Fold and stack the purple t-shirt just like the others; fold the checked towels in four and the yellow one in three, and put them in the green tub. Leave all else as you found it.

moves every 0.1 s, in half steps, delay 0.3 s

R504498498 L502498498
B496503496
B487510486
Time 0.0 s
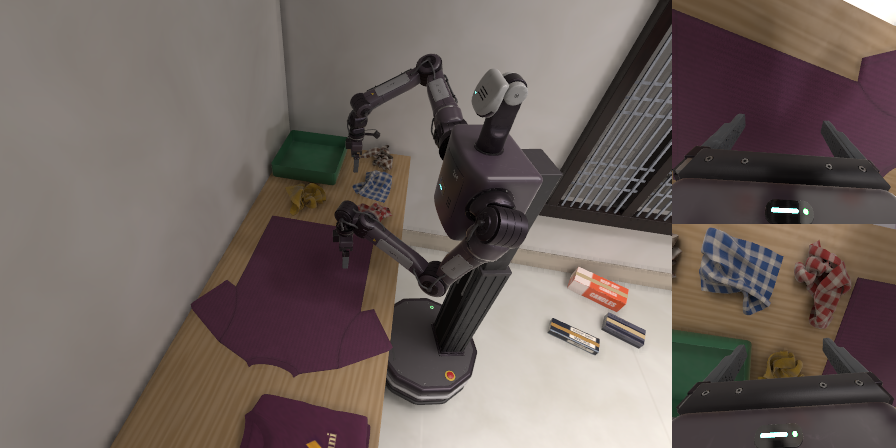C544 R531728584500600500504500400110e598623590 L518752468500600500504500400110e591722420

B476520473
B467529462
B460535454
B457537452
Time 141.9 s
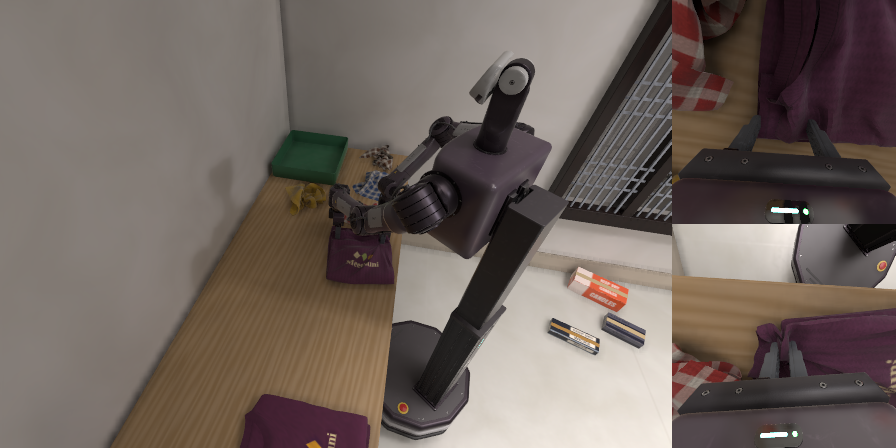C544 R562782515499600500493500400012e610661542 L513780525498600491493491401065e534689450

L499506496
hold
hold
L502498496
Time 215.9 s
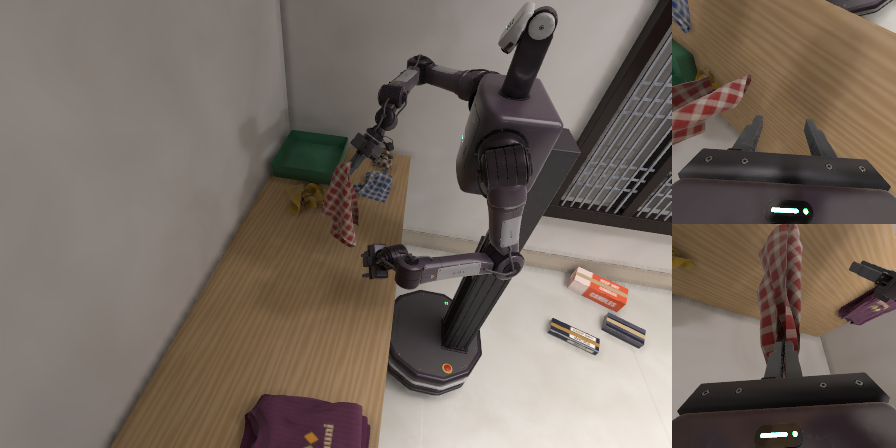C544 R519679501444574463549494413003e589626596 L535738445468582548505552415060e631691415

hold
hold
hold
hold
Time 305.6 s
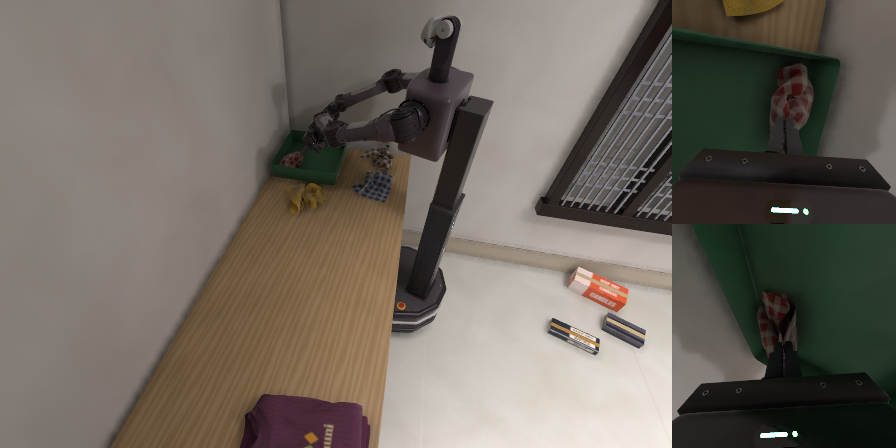C544 R472759668440575473580557483002e581670676 L467759647445582515420443517002e511678562

hold
L503498497
hold
hold
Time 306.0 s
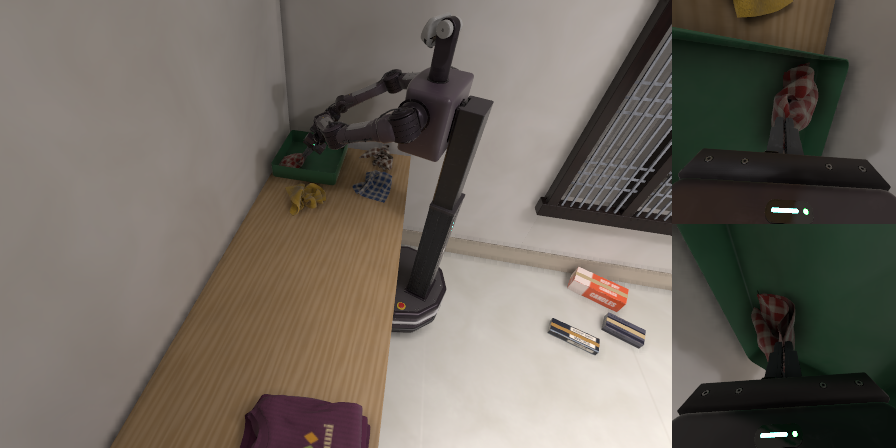C544 R473760668441576473581556483002e581670676 L468761647446583515419444517002e511679562

hold
R503496497 L502496496
R504496496
hold
R503496497 L502498496
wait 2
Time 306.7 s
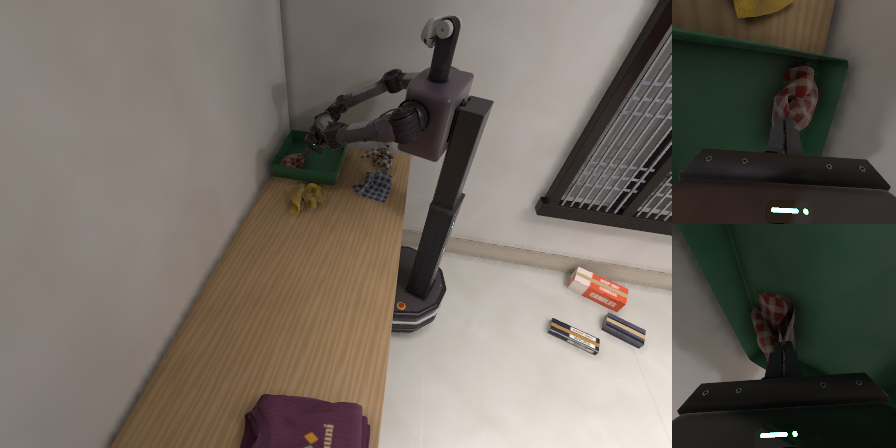C544 R474760668441576473581556483002e582670676 L468761647446583515419444517002e511679562

hold
L502498496500500500510
L502498496500500500504
L503498497500500500510
L504496496
L503494494500500500522
L502492493
L503492494e503506497
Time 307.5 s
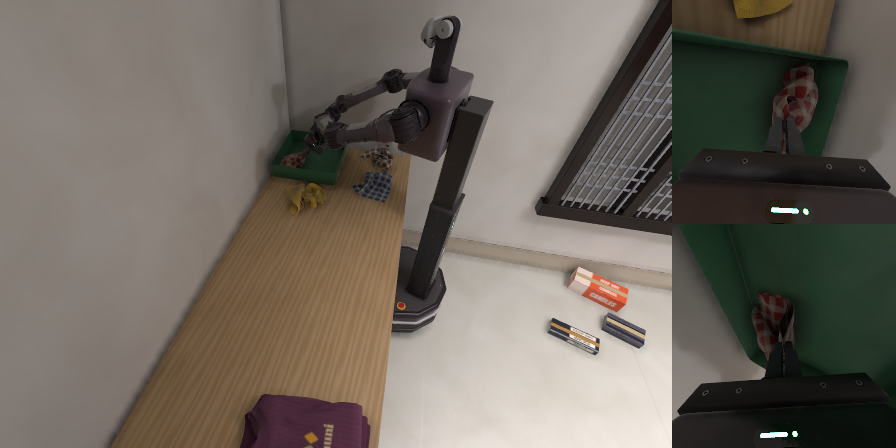C544 R474760668441576473581556483002e582670676 L468761647446583515419444517003e510679561

Le509524489
L503498497e514540483
Le517544483
Le520542483
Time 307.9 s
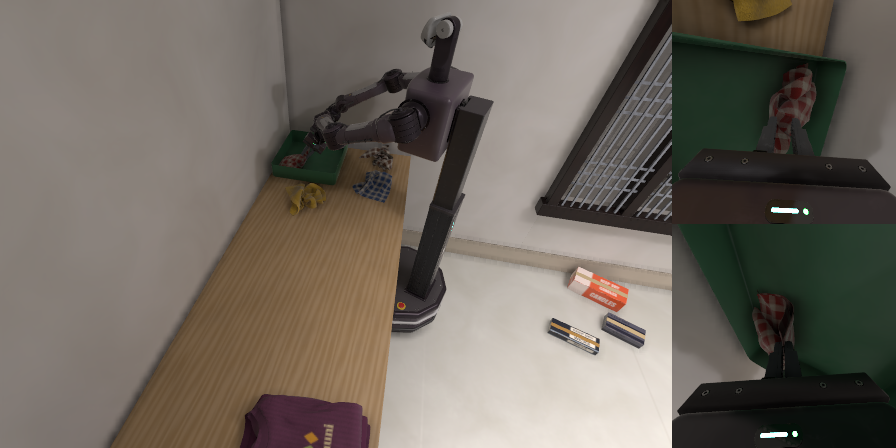C544 R473760668441576473581556483002e582669676 L469759646446583515419444517025e511681559

Le522538485
Le524536488
Le524534491
Le524530493
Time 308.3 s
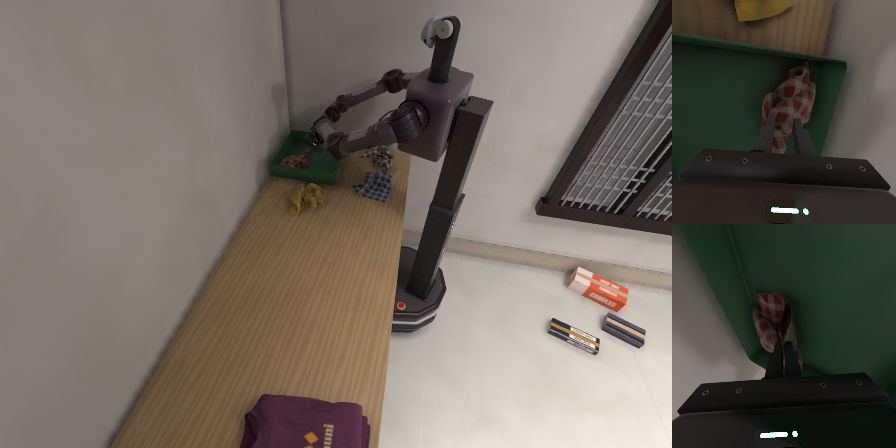C544 R474760668441576473581556483002e582670676 L469759646446583515419444517025e515691554

Le527528496
R501496499 Le528524501
Le528522503
Le528520506
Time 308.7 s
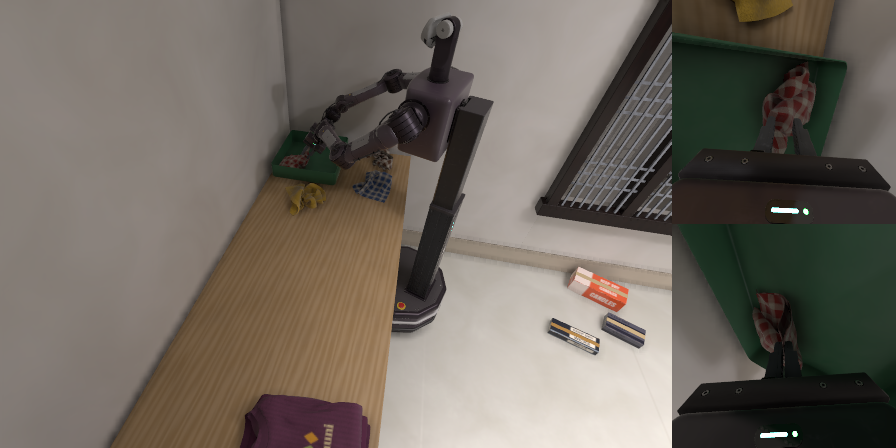C544 R474760668441576473581556483002e582670676 L469759646446583515419444517025e520699552

Le528518509
L501496499e529514513
L500496497500500500504e529512516
R502496496 L503492494e521508510
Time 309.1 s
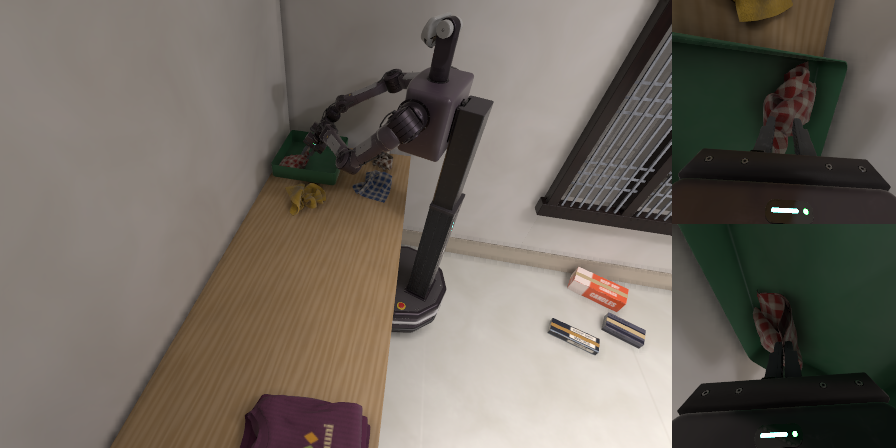C544 R473760668441576473581556483002e582670676 L469760646446583515419444517025e527704552

R500494497 L507484487e507506496
R494486497 L515468481
R490478496 L519454471
R485472495 L522444462
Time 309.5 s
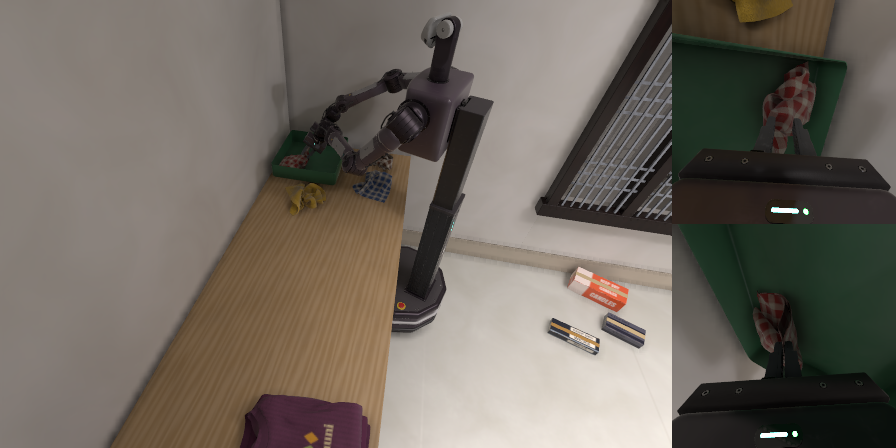C544 R473760668441576473581556483002e581669676 L469758646447583515418445517026e531707552

R483470497 L525442457
R482470495500502500500 L526446452501500501500
R479466495500506506500 L522452448503500506500
R476464492501508510500 L517458440505500509500
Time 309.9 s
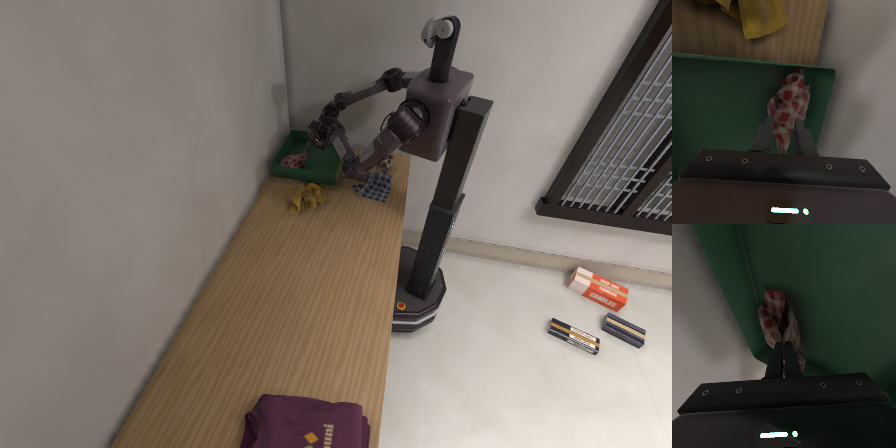C544 R470755667441576473581556483002e579667675 L474748639446583515419444517029e530709543

R475462488501508513500 L513458430508500509500
R471456481501508513500 L512460420508502509500
R469454480501510513500 L510460413507502510500
R468450478501510513500 L510464410507500510500
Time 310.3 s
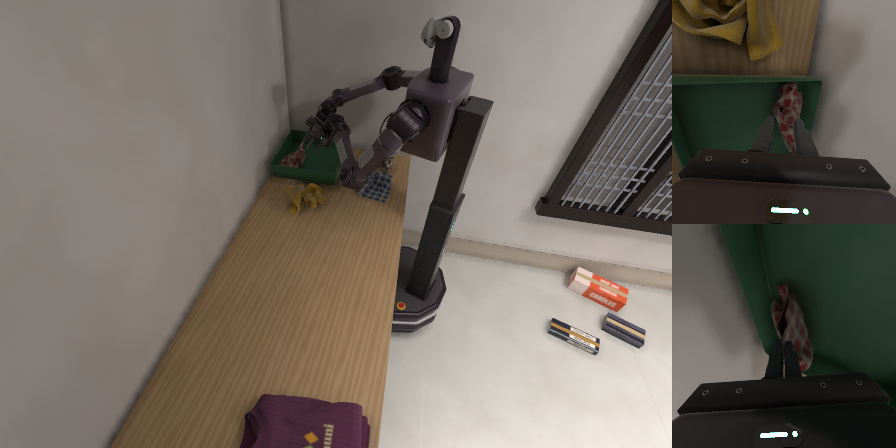C544 R465748667436573476577560480002e579666676 L478738627443580518421440515029e527710527

R469448477501508513500 L510470407508500509500
R471446475503508514500 L512478408507500510500
R475444477503510514500 L516484413507500510500
R478440477504508513500e489482497 L519492416507500510500
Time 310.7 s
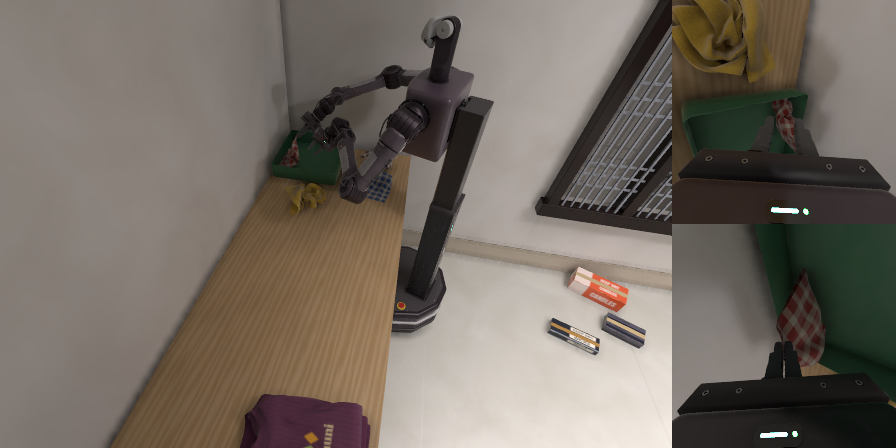C544 R457738662428567481570568475002e579664676 L480729608437574524426434512029e529708505

R481436477507506513500 L523502420508500511500e489420405
R482432476508506514500 L527512424508502514500e468400423
R482430476508506511500 L528520423508502514500e470410446
R484430477508504511500 L528522426507500513500e491442464
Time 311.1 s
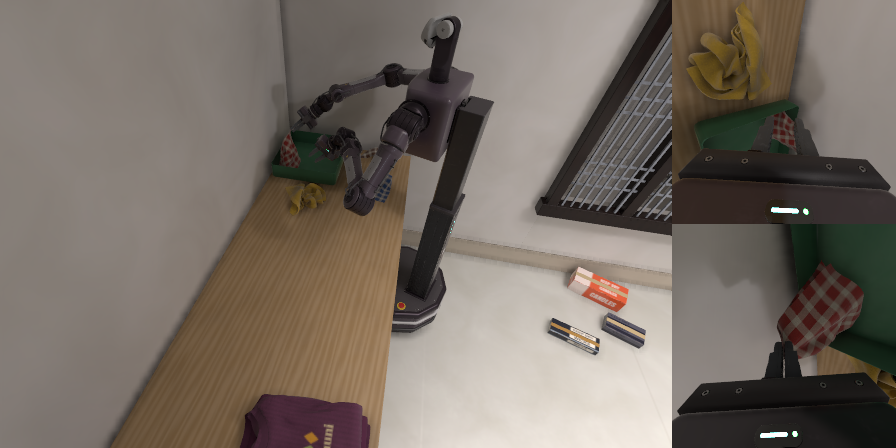C544 R451725657421560487561575474002e579660676 L484727588432568529431428508029e530694481

R488434479507504510500 L527524433505498511500
R493448484505504509500 L524522450504498507500
R497466489503502506500 L516514468503500506500
R499482496 L507506485
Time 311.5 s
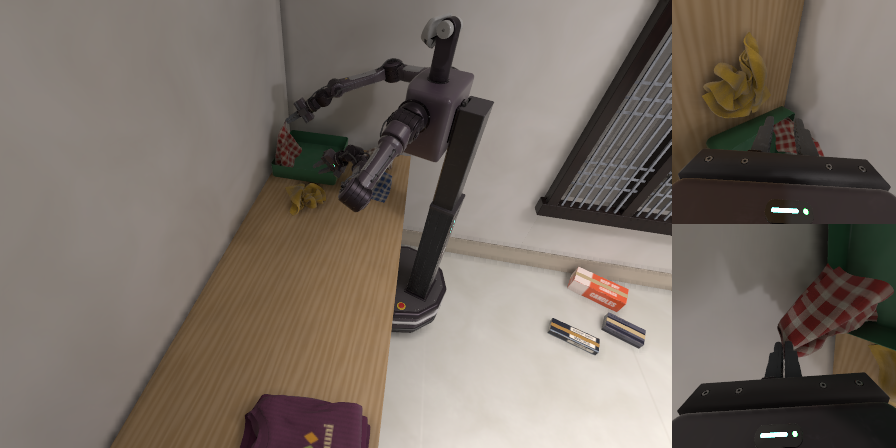C544 R447711652415553494553582476002e577656676 L489731572427559534439421505029e527679471

R501492499 L504502496
hold
hold
hold
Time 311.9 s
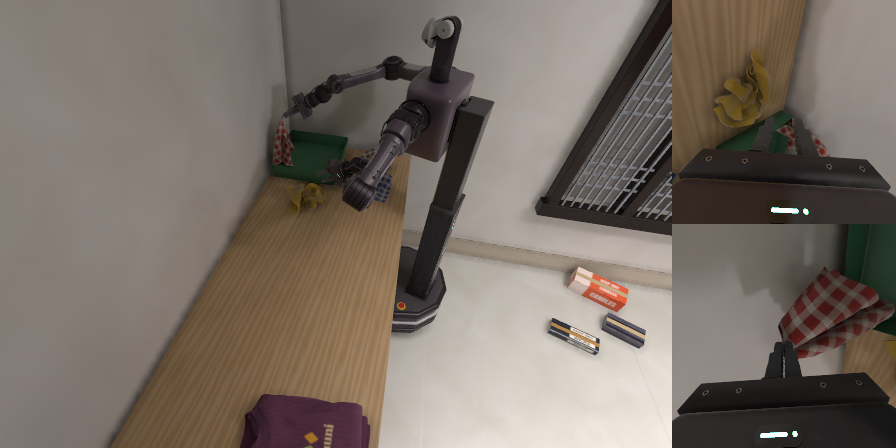C544 R446704649414551497550584477002e577654676 L492734565424556535442419503029e528677469

hold
hold
R504500504 L504500504
L506500506
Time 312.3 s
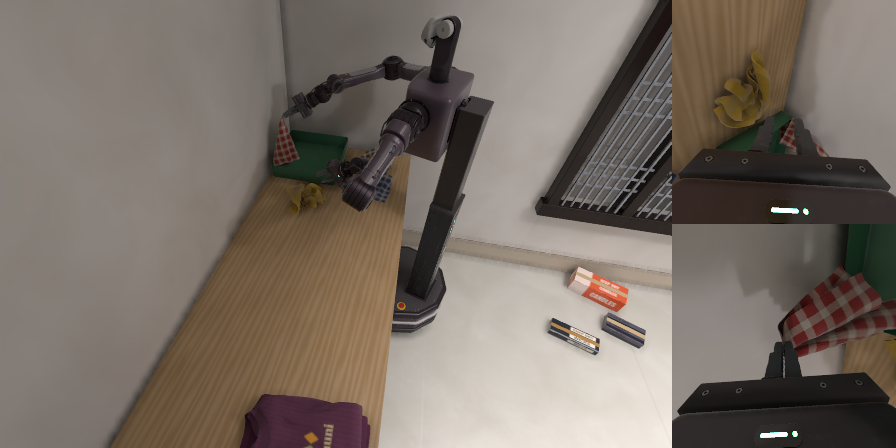C544 R446704649414551496550584477002e577654676 L492734565424556535442419503029e529677469

hold
hold
hold
hold
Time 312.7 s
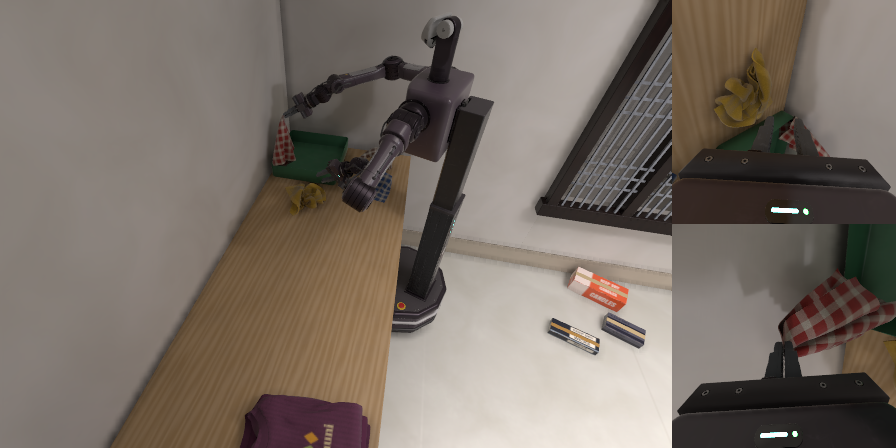C544 R446704650414551496550584477002e577655676 L492734566424556534442419503029e529678470

R503496500
R503488500e497494497 L504490502e497496503
R504476502e497480497 L504476502e497482503
R504462502e497468497 L504462502e499468501
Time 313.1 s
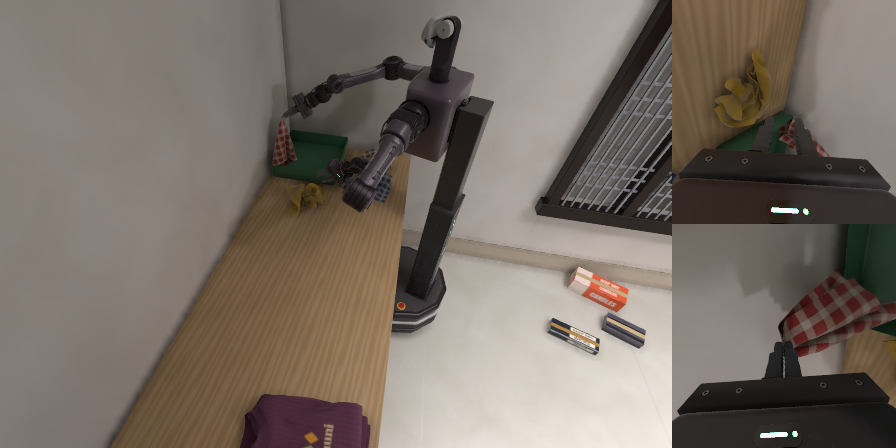C544 R446704650414551496550584477002e577654676 L492735566424556534442419503029e529678470

R506450500e497460497 L503452500e499460501
R506454500e497462497 L503454500e499460501
R503460500e496464496 L504460502e499464501
R501466501e496468496 L504466502e500466503
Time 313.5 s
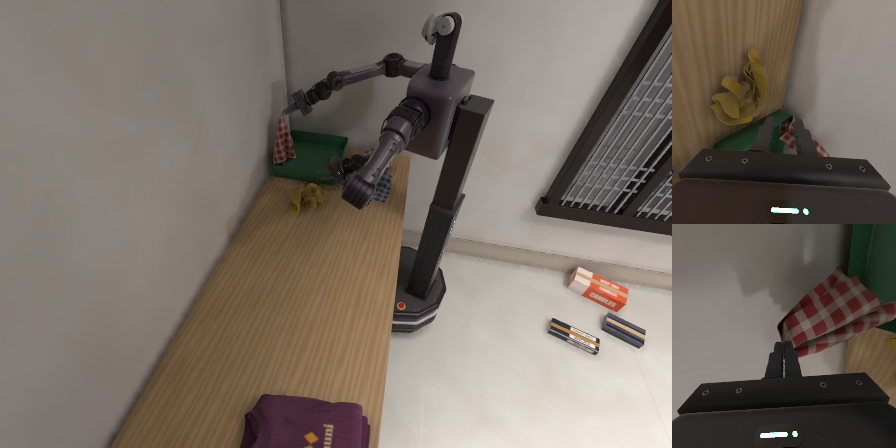C544 R446698650414551496550584477002e577648677 L492728566424556534442419503029e528671469

R503462500e497466497 L504462502e500464503
R504458502e497462497 L504458502e499462501
R504460502e497464497 L504460502e499464501
R506464500e497466497 L504464502e499466501
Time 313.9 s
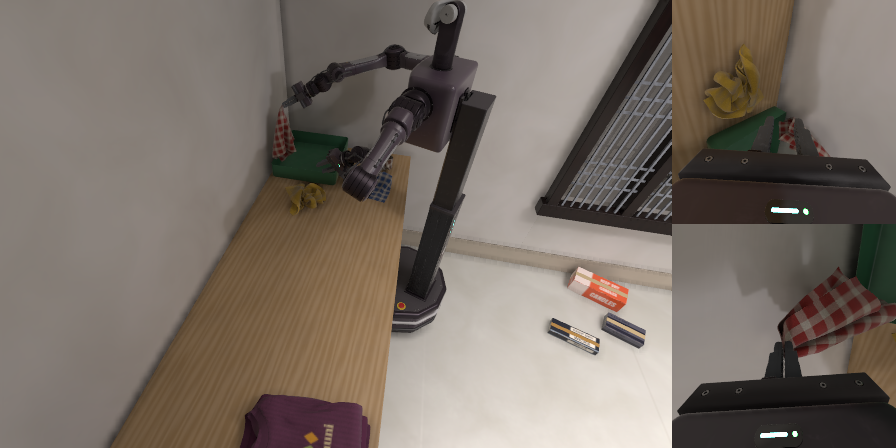C544 R446689650414551496550584477002e577639677 L492720566424556534441419503029e528663470

R504464499e497466497 L504464499e499466501
R503466500e496470496 L503466500e499468501
R503478500e496476496 L504478502e501474504
Re496486496 Le500484506
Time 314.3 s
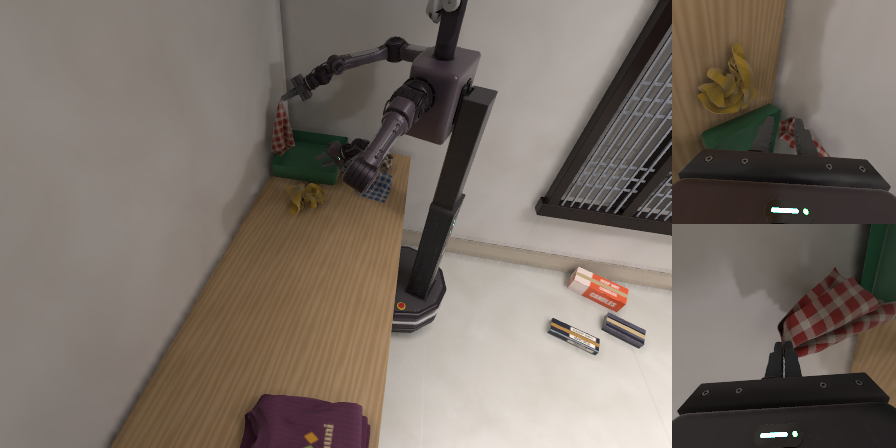C544 R446681650414551496550584477002e577631677 L492711566425556534441419503029e528655469

R504498502 L504498502
hold
hold
hold
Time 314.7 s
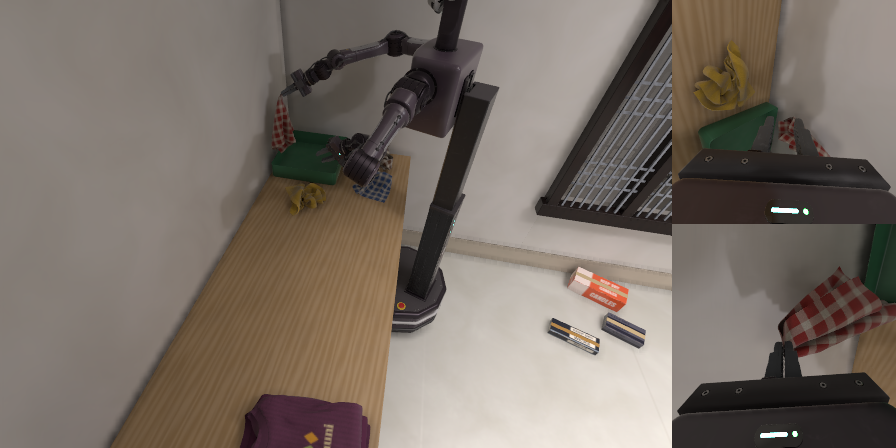C544 R446678650414551496550583477002e577627676 L492708566424556534442419503029e528651470

hold
hold
hold
hold
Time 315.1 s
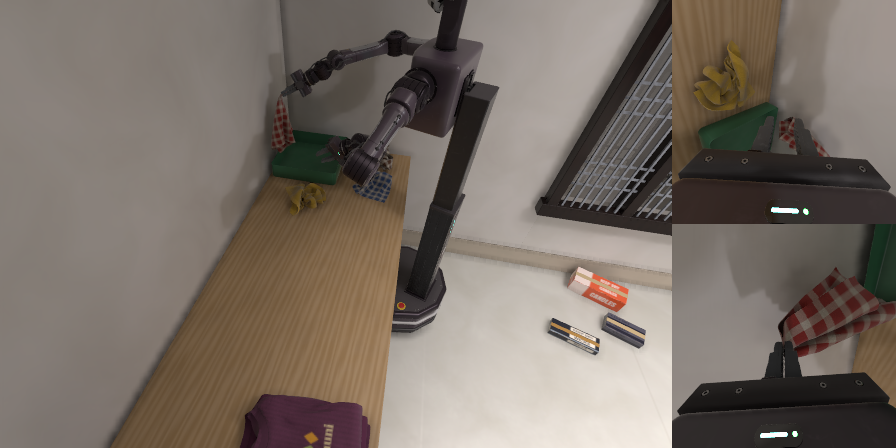C544 R446677650414551496550584477002e577627676 L492708566424556534442419503029e528651470

hold
hold
hold
hold
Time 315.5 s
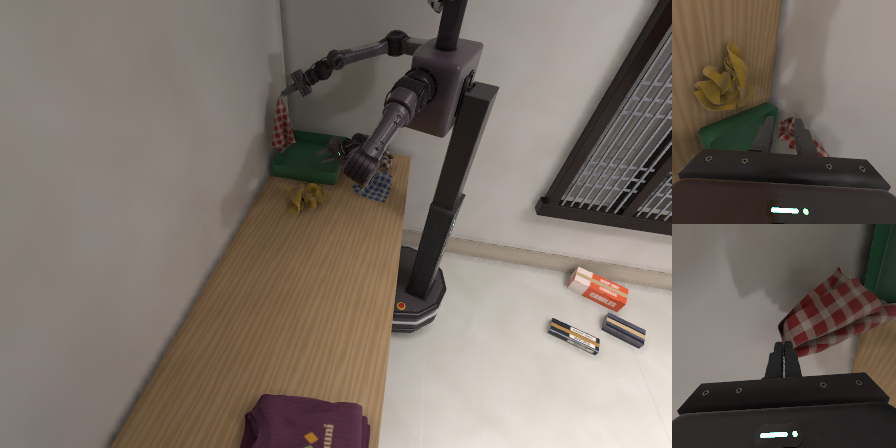C544 R446677650414551496550584477002e577627676 L492708566424556534442419503029e528651470

hold
hold
hold
hold
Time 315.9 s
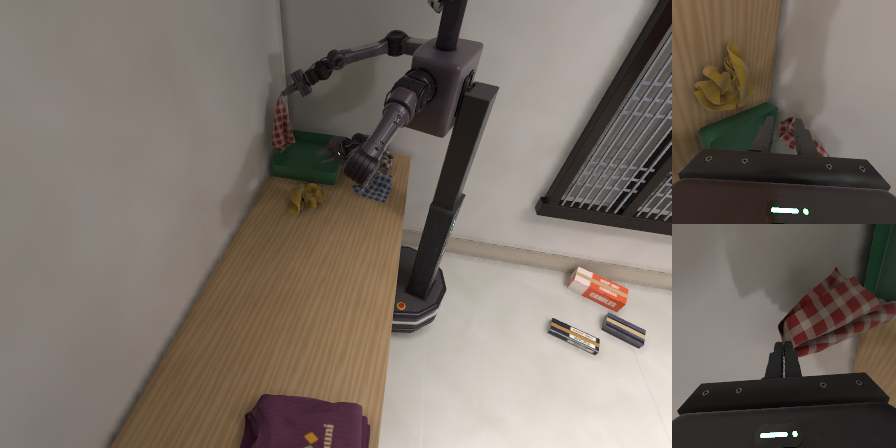C544 R446677650414551496550584477002e577627676 L492708566424556534442419503029e528651470

hold
hold
hold
hold
hold
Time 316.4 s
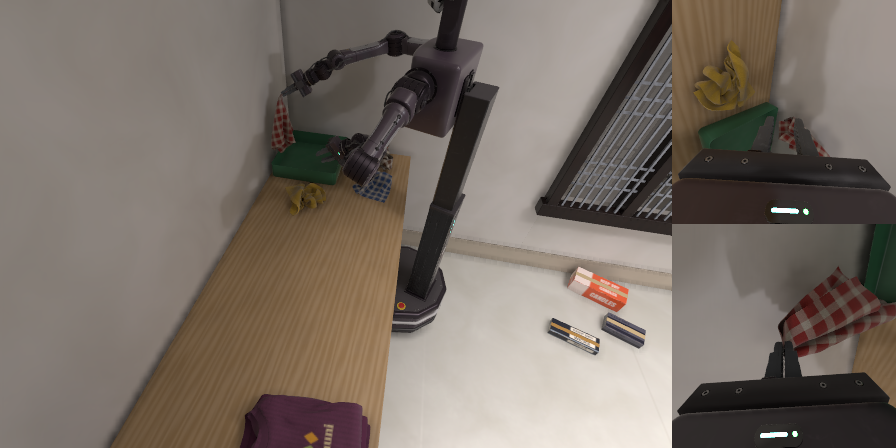C544 R446677650414551496550584477002e577627676 L492708566424556534442419503029e528651470

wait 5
B497503502
B492510507
R504496496501500501500 B485518514
B478526520
B471533525
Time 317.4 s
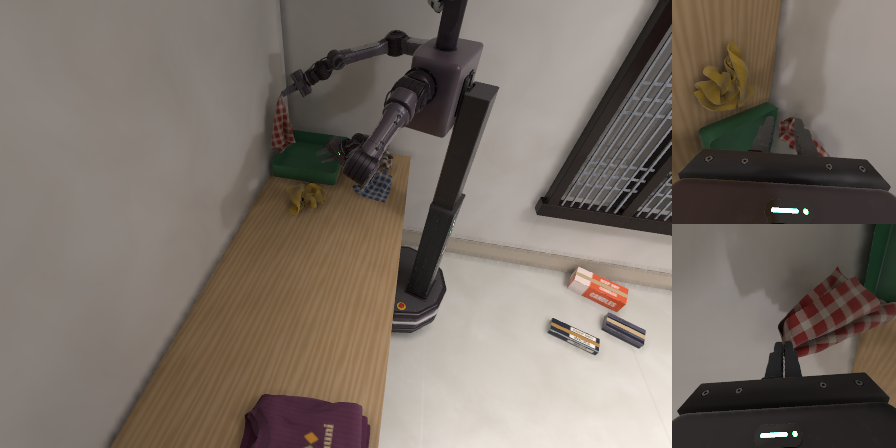C544 R446678649414551496550583477002e577627674 L492708565424556534442419503029e530651467

B466539529
B462543532
B459546535
B457548536
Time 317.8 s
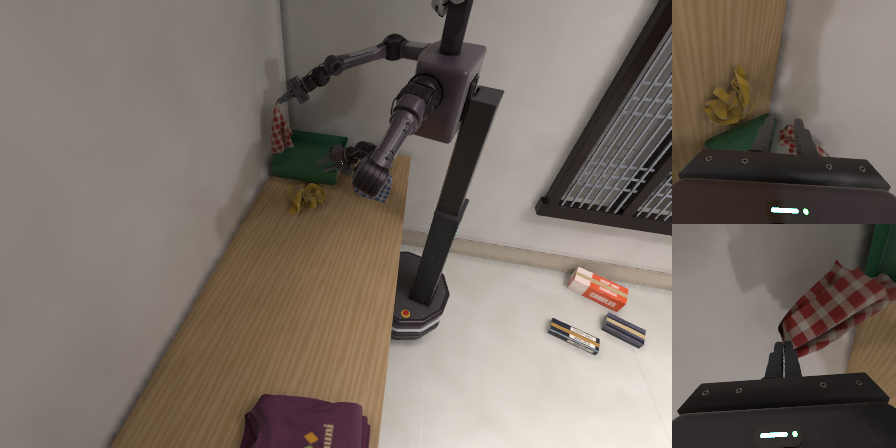C544 R443677621414550490551584481002e572627653 L495708541422556529441419499029e540651442

B457549537
B457548537
R504498502 B458546536
B461543534
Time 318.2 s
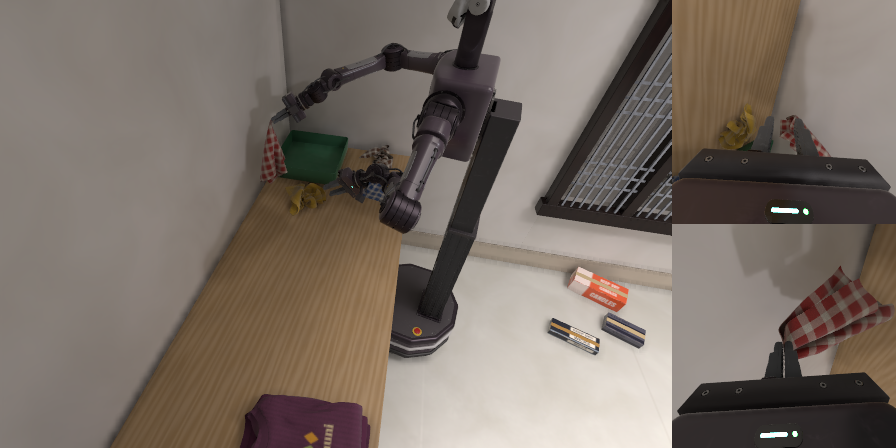C544 R443677574416550481553584487002e568627620 L504708500420556520442419492029e560651407

B466539530
B471534526
B476528521
B482521516
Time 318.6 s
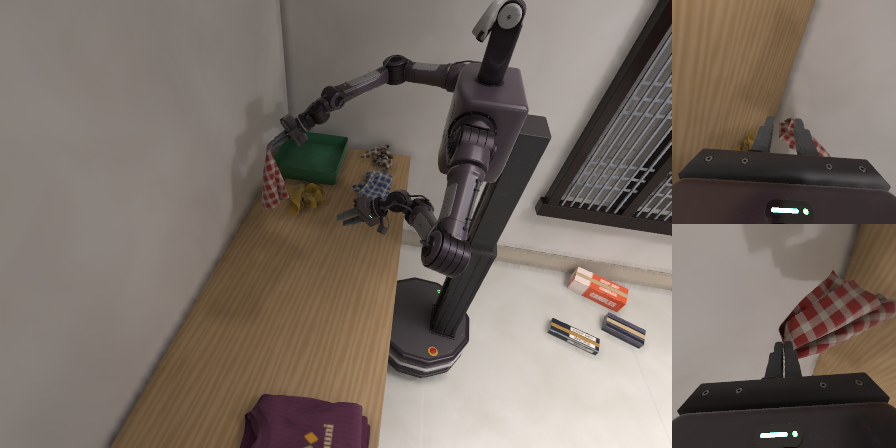C544 R449677528418550472554584493002e567627589 L517708461418556512443419486029e581651377

B489513510
hold
hold
hold
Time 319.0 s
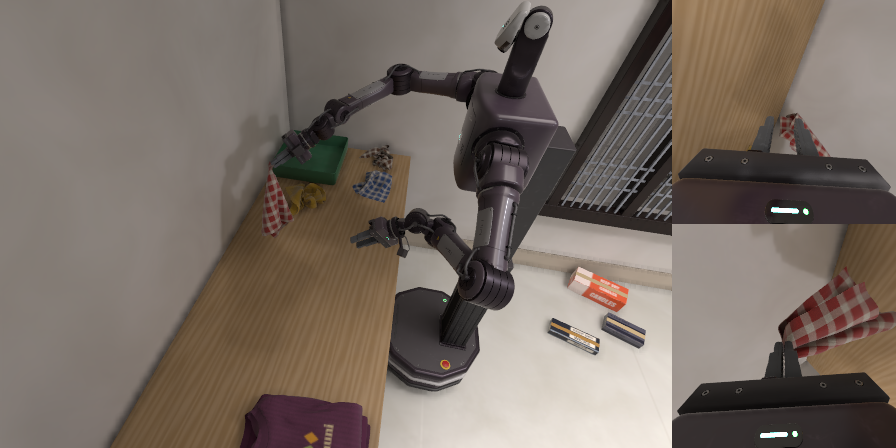C544 R454677504420550468554584496002e568628574 L526708441417556507444419483029e593652363

hold
hold
hold
hold
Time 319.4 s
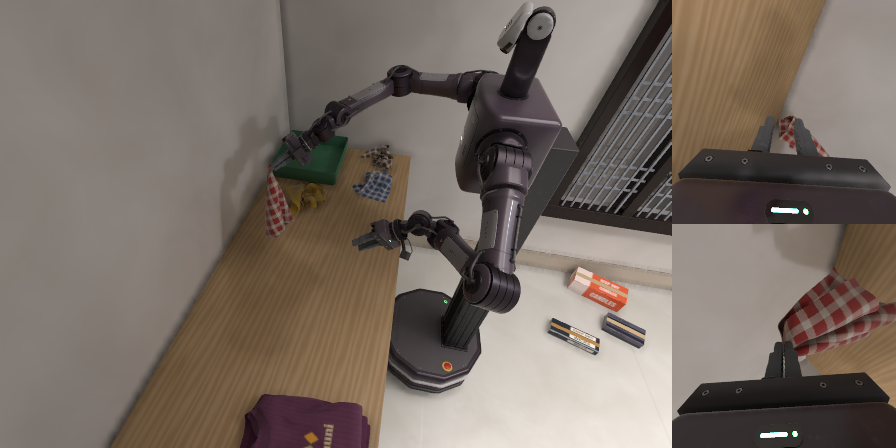C544 R453678505420550467555584495002e568628574 L525708442417556506444419483029e593651363

hold
hold
hold
R503498503 L503498503
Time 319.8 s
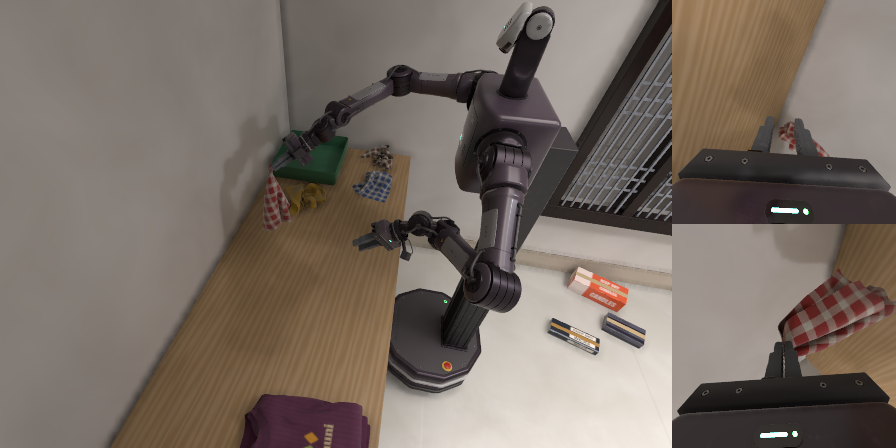C544 R454677503420550467554584496002e568627574 L526708440417556506444419483029e593651363

hold
hold
hold
hold
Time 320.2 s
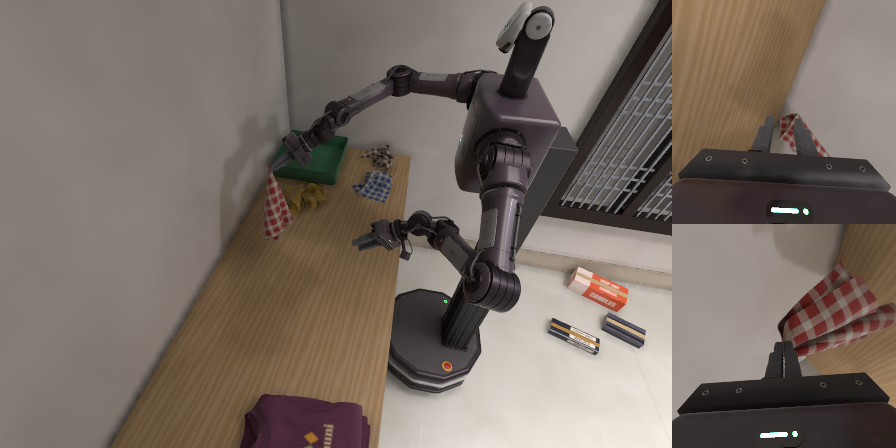C544 R454677504420550467554584496002e568627574 L526708441417556506444419483029e593651363

hold
hold
hold
hold
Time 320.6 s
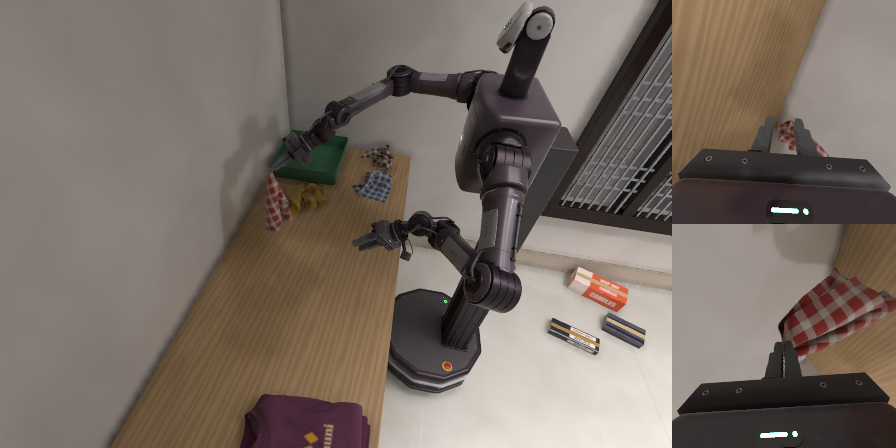C544 R454677503420550467554584496002e568627574 L526708441417556506444419483029e593651363

hold
hold
hold
hold
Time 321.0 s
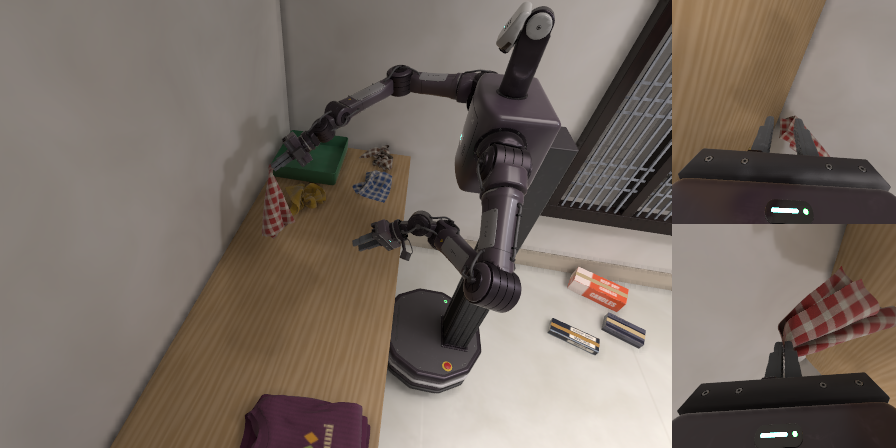C544 R454677503420550467554584496002e568627574 L526708441417556506444419483029e593651363

hold
hold
hold
hold
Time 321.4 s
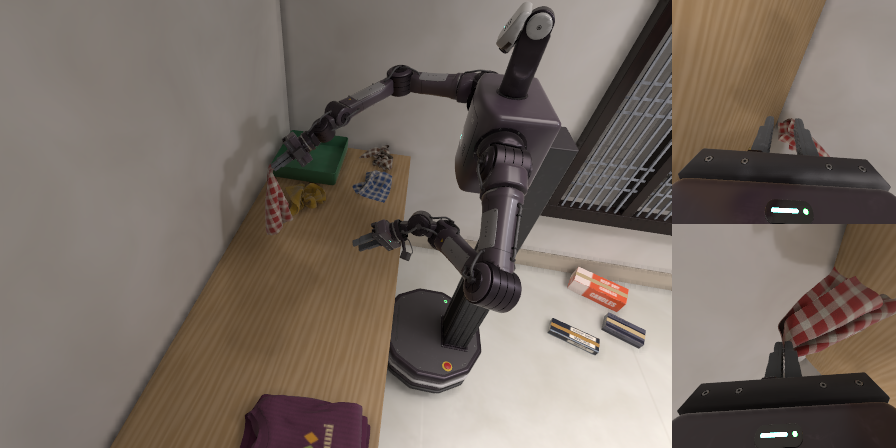C544 R454677503420550467554584496002e568627574 L526708441417556506444419483029e593651363

hold
hold
hold
hold
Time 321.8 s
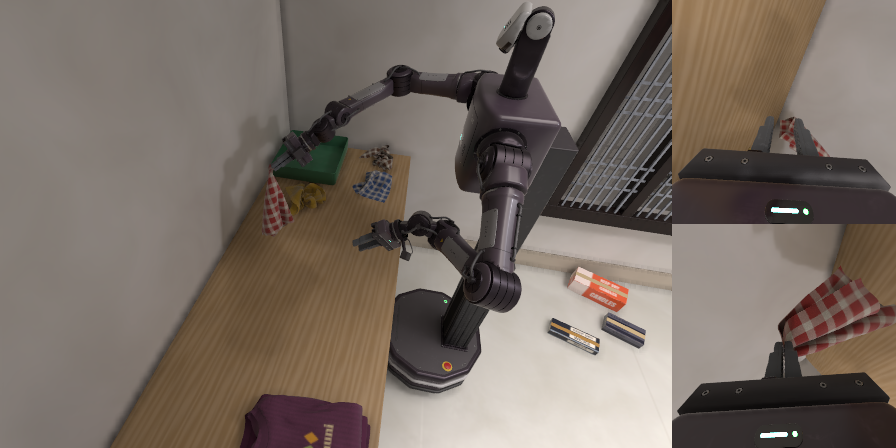C544 R454677503420550467554584496002e568627574 L526708441417556506444419483029e593651363

hold
hold
hold
hold
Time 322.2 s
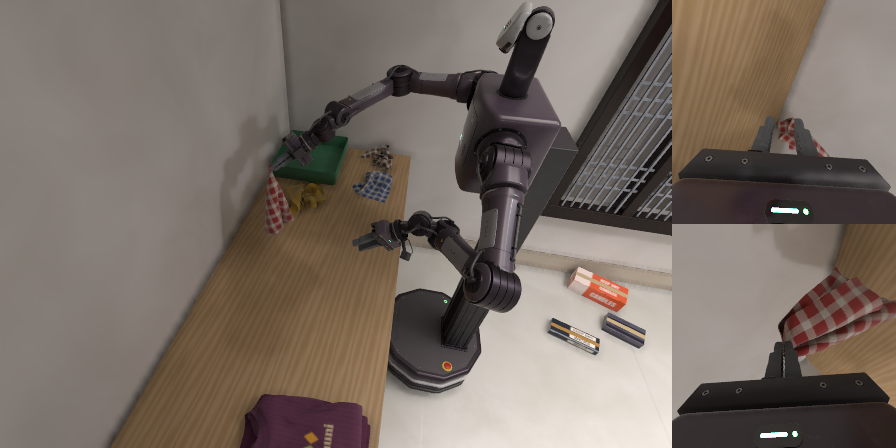C544 R454677503420550467554584496002e568627574 L526708441417556506444419483029e593651363

hold
hold
hold
hold
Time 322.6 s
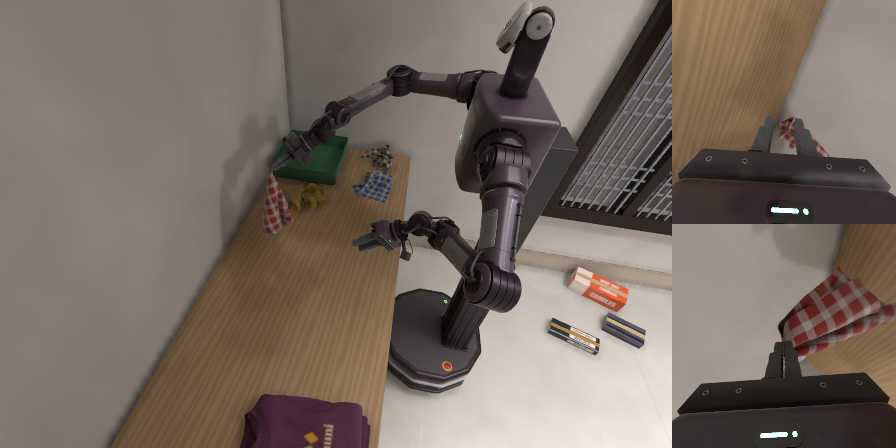C544 R454677503420550467554584496002e568627574 L526708441417556506444419483029e593651363

hold
hold
hold
hold
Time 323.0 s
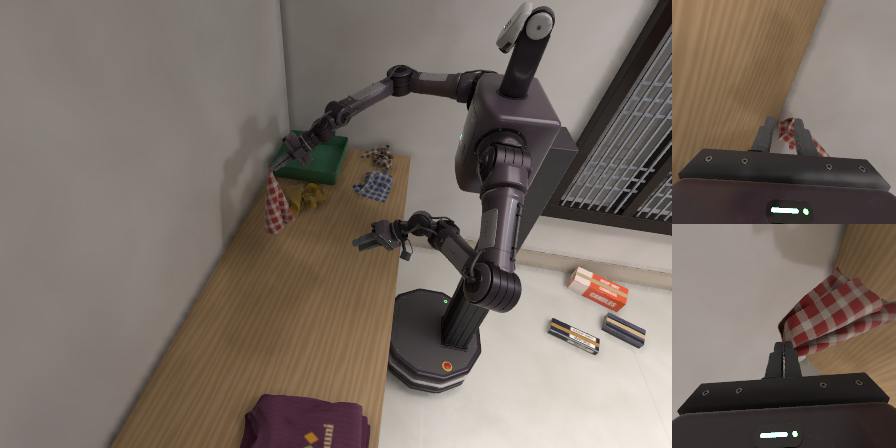C544 R454677503420550467554584496002e568627574 L526708441417556506444419483029e593651363

hold
hold
hold
hold
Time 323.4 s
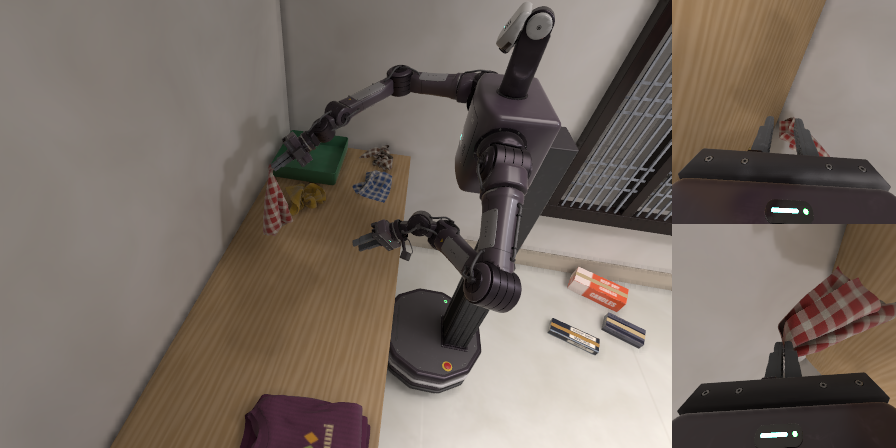C544 R454677503420550467554584496002e568627574 L526708441417556506444419483029e593651363

hold
hold
hold
hold
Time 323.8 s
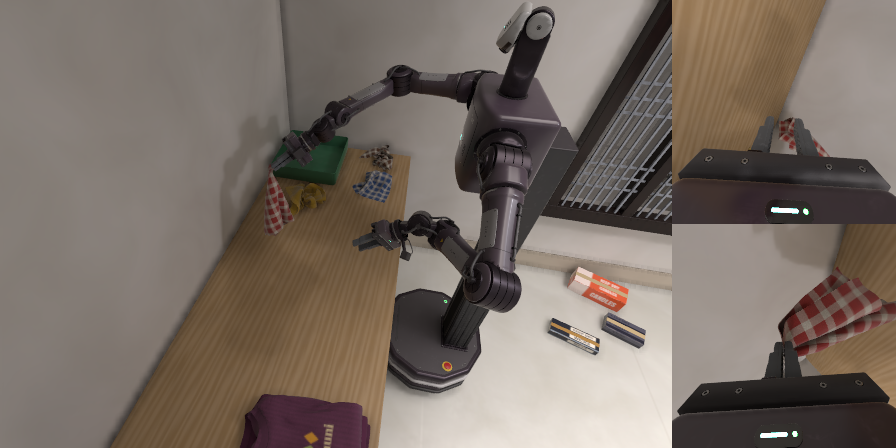C544 R454677503420550467554584496002e568627574 L526708441417556506444419483029e593651363

hold
hold
hold
hold
hold
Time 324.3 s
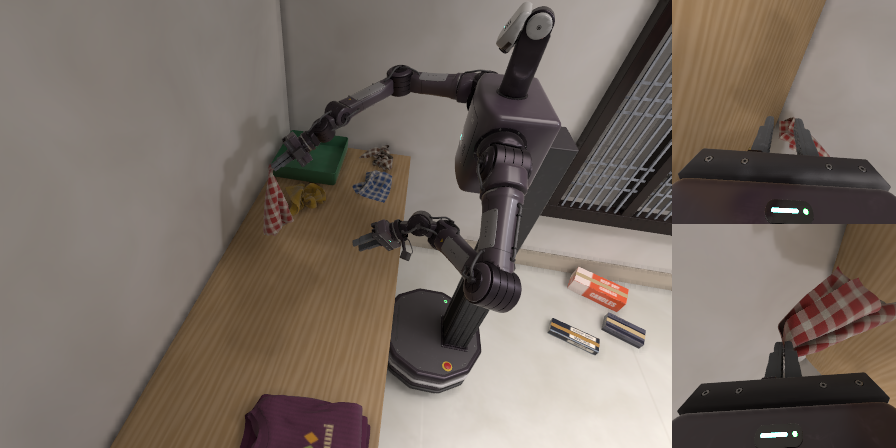C544 R454677503420550467554584496002e568627574 L526708441417556506444419483029e593651363

R507498501500496500500 L503500503502500499500
R512496501500494500500 L504504505505502498500
R520494500500488500500 L505510507511504495500
R525494498500480500500 L506516508516504493500
R531494497500476500500 L507520510520506491500
R536494497500472500500 L506522515522506490500
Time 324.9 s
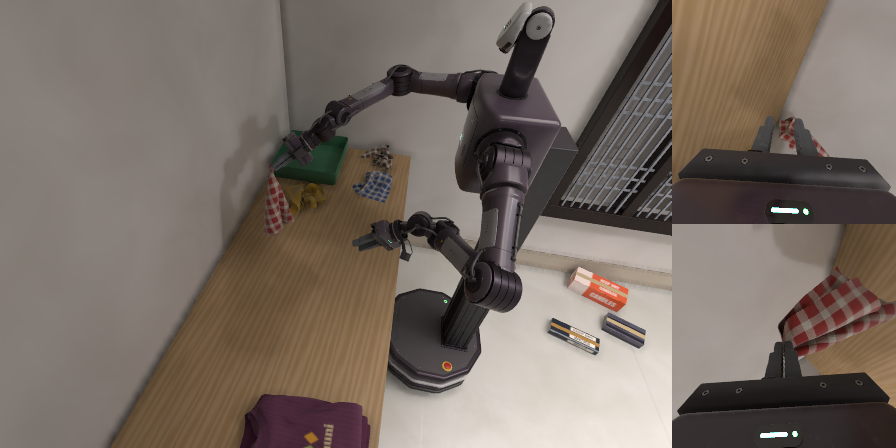C544 R455677503421550464555584498002e569627576 L526709441418557509443420481029e593647361

R540494498498470501500 L507522516524506490500
R540494498498472501500 L509524516524506490500
R540494498500472500500 L510524518524508490500
R540494496500472500500 L509522520523508488500
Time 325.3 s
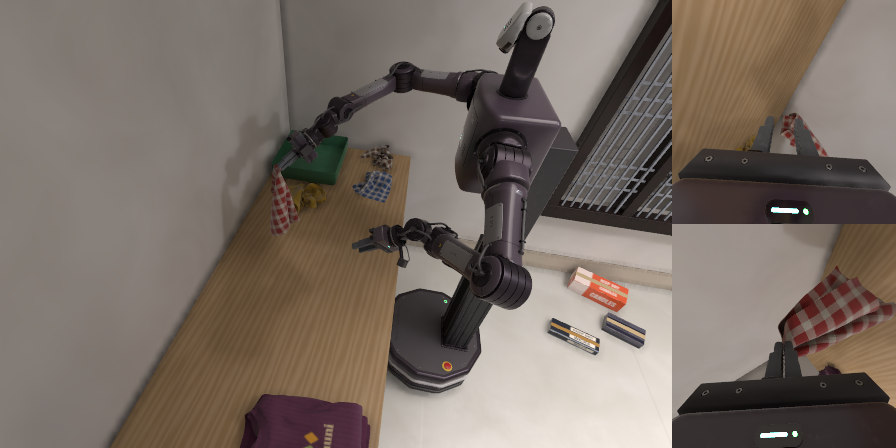C544 R462676502430550450554584508002e572626581 L527714443423560521437428471029e593639359

R540494498500472500500 L509522520523506488500
R540494498500472500500 L509524520524506490497
R541494499500470500500 L509524520526508489500
R543494499500470500500e502488504 L509522520524506490500
